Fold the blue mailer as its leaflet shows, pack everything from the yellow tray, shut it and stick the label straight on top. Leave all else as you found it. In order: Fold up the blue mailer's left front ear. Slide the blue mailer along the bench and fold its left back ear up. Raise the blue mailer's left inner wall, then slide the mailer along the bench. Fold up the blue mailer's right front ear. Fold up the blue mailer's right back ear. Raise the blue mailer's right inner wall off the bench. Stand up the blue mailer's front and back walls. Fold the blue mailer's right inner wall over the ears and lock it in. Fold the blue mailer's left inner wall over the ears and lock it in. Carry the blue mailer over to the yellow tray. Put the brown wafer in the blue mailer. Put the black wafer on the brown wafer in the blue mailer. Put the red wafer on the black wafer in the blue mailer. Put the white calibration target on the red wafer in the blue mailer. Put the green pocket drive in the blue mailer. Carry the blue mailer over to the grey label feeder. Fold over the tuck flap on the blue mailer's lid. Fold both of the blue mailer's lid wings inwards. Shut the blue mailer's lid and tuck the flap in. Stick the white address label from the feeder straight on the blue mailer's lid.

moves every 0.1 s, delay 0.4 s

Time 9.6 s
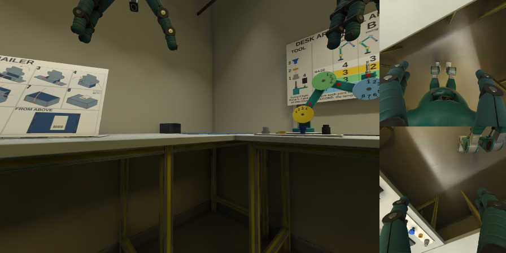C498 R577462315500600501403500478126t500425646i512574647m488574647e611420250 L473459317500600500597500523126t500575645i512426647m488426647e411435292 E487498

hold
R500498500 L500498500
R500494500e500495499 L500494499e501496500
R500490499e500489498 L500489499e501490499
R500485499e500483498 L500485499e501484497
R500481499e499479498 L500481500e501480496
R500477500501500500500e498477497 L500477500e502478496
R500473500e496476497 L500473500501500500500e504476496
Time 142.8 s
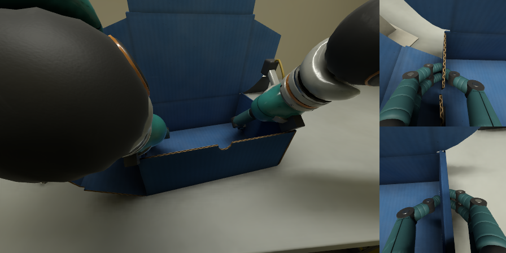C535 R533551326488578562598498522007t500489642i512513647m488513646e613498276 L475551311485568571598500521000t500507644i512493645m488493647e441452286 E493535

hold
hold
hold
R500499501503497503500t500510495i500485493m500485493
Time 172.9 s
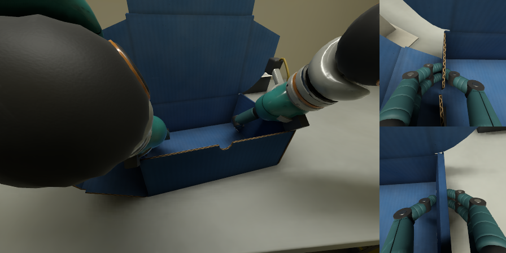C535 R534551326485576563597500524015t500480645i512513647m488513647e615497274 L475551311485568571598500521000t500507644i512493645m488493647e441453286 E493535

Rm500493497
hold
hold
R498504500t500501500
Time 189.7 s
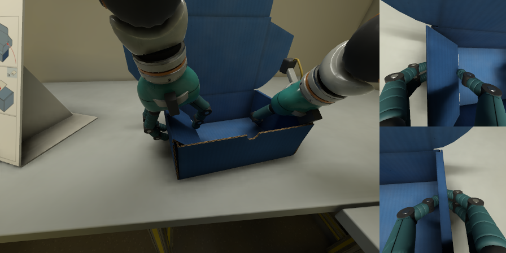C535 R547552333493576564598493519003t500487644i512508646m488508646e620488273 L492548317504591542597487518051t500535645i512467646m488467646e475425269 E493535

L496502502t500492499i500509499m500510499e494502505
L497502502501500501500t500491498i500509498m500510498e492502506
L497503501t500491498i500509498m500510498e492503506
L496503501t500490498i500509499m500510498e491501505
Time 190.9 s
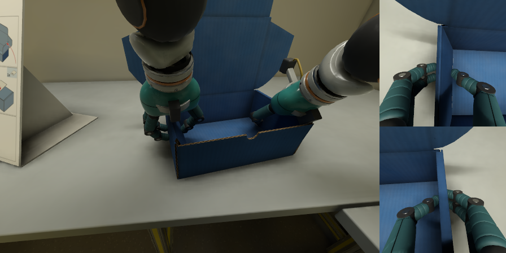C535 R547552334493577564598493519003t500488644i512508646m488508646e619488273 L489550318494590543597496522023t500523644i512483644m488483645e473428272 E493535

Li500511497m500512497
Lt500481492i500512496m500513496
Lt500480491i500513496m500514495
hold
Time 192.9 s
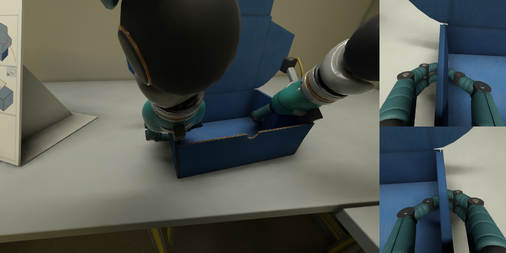C535 R547552333493577564598493519003t500488644i512508646m488508646e620488273 L489550317486576563597499523014t500517644i512485646m488485645e469436277 E493535

Lt500487494i500512495m500513495
Lt500484493i500515494m500515494
Lt500482493i500516494m500517494
Lt500483493
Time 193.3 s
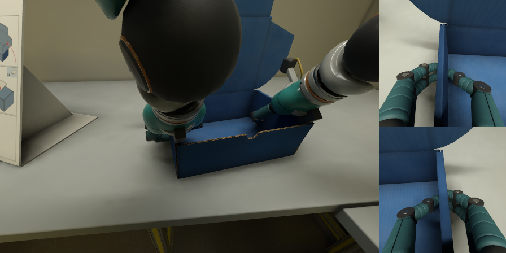C535 R547552334493576564598493519003t500488644i512508646m488508646e620488273 L489550317485576564597499523014t500516644i512485646m488485646e469437277 E493535

Li500515494
hold
hold
L502505501t500486493m500515494
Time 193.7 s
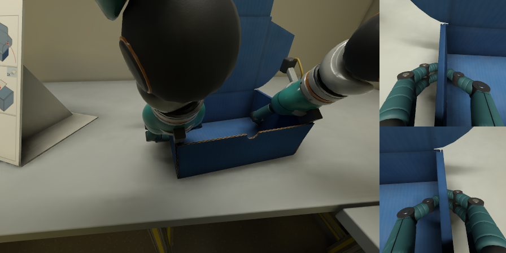C535 R547552334493576564598493519003t500488644i512508646m488508646e620488273 L489550317485576564597499524010t500514643i512486645m488486645e469437277 E493535

L502507501
L502509501499500501500t500488494i500513494m500514495
L502510501
L503511501499501501500t500488495i500511496m500512496e498511505
L503512500e494514507
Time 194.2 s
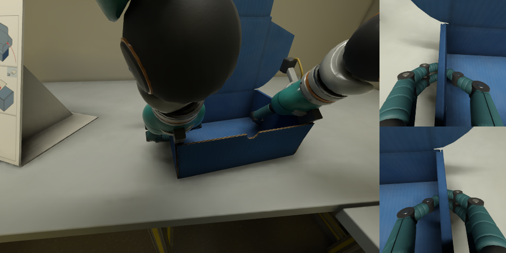C535 R547552334493576564598493519003t500488644i512508646m488508646e620488273 L489550317485576564597499524009t500513643i512487645m488487645e469437278 E493535

L503512500e494514507
Lt500492496e496514506
Lm500511496
L503511501501501500500
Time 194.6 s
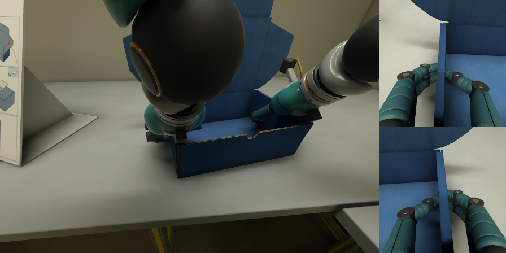C535 R547552334493576564598493519003t500488644i512508646m488508646e620488273 L488551318483576563597502524006t500511642i512487644m488487645e469438278 E493535

hold
hold
hold
L502512500501501501500
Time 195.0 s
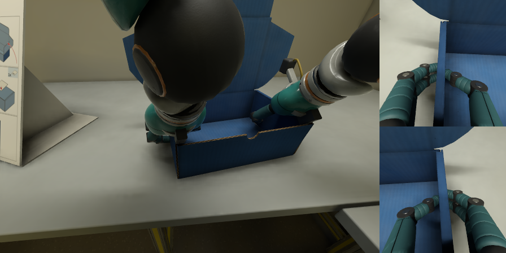C535 R547552334493576564598493519003t500488644i512508646m488508646e620488273 L488552318483577562597502524004t500509641i512487645m488487645e466440280 E493535

L502513500501501502500
L501514500501501502500
L501515500501501502500
L501516500501501502500
hold
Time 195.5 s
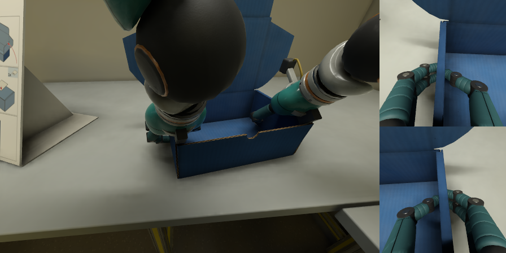C535 R547552334493576564598493519003t500488644i512508646m488508646e620488273 L488552318482577562597503524004t500509641i512487645m488487645e466440280 E493535

L501515500
L501515500502501501500
hold
hold
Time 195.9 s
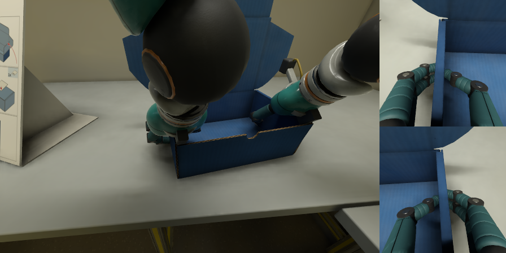C535 R547552334493576564598493519003t500488644i512508646m488508646e619488273 L488552318481577561597505524004t500509641i512487645m488488645e467440279 E493535

E508498
E530490
E563479
E596468
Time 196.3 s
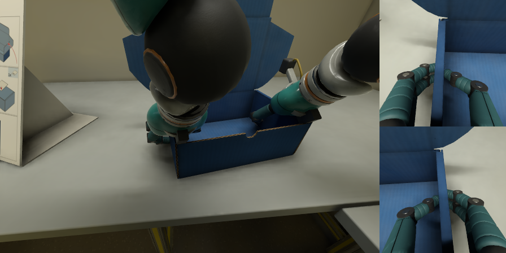C535 R547552334493576564598493519003t500488644i512508646m488508646e620488274 L488552318481577561597505524004t500509641i512487645m488488645e467440280 E493535

E621460
E632457
E629458
E611463
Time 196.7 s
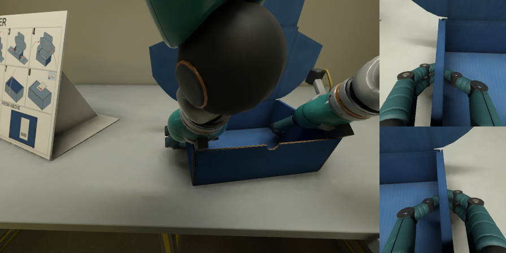C532 R563553325503576564600493503003t500488644i512508646m488508646e625489254 L502553318491577563600505508004t500509641i512487645m488488645e475441284 E502532

E581473
hold
hold
hold
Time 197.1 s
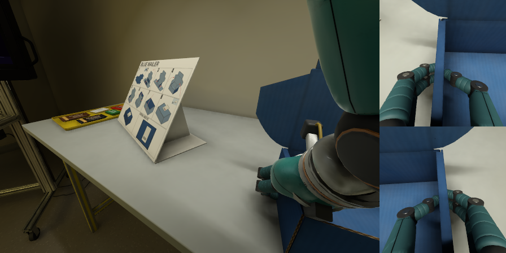C521 R602556277537576553587493450003t500488644i512508646m488508646e618493184 L547557303525577559589505455004t500509641i512487645m488488645e506445288 E533521

hold
hold
hold
hold
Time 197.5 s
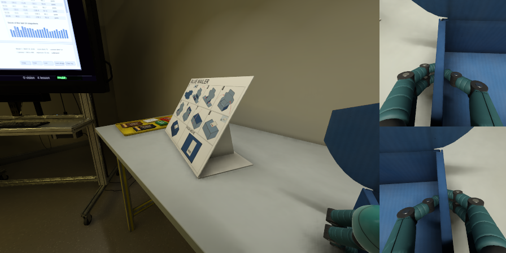C517 R610558254547576544574493433003t500488644i512508646m488508646e605494159 L562558291537577552577505437004t500509641i512487645m488488645e518446285 E546517

R500507500t500517492i500485493 L501510499t500491496i500512496m500512496
R500505500t500517491m500484492 L501506499t500490495i500513495m500514495
R500503501 L501502499t500488494i500515494m500516494
R500500501 L501498499t500487494i500516494
R500495501 L502493499m500515494
R500491501 L501489499i500515494
R499488502 L500488499
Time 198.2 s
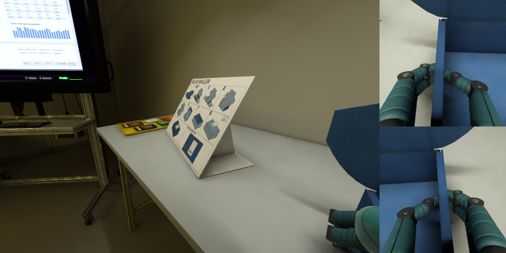C517 R610557253547577544574493433003t500488644i512508646m488508646e605494159 L561558290537577552577506437004t500509642i512487645m488488645e518446284 E546517

R499488502 L500489499t500486492
R499493501 L500495499
L500500498
hold
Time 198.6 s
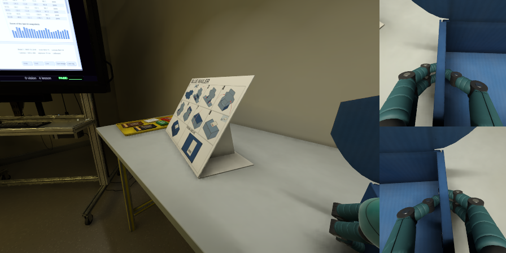C517 R610555253548576545574493433003t500488643i512508646m488508646e604492158 L561554290538576553577506436004t500510642i512488645m488489645e517443284 E546517

hold
hold
B500502499
B499504498
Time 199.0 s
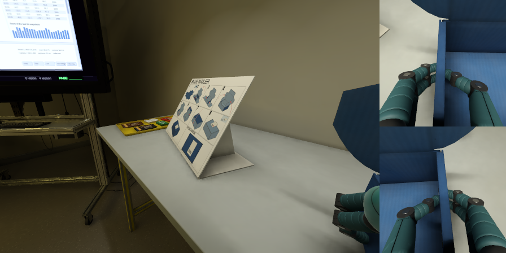C517 R610551253548575545574493433003t500488643i512508646m488508646e605491158 L561551290538575553577506436004t500510642i512488645m488489645e516440283 E546517

B497507498
B496510497
B495513496
B494515495
B493517494
